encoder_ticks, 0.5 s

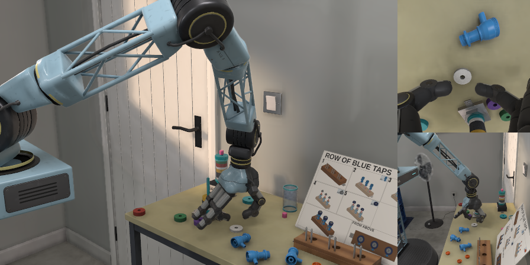R joints 44 61 43 107 -56 37 -129, 682 -97 772, 1 12 -99, -94 35 3, 39, tips 0 -32 158, 30 122 159, 0 30 160, -30 118 163. Torso joints 522. Camera -224 -1079 1387, 60 76 -25, 78 -62 -2
2552,2737,2539,3262,1413,2468,585,39,0,-32,158,30,122,159,0,30,160,-30,118,163,522

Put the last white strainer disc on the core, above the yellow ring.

2549,2749,2536,3254,1412,2471,576,39,0,-32,158,30,125,156,0,30,161,-30,121,159,522
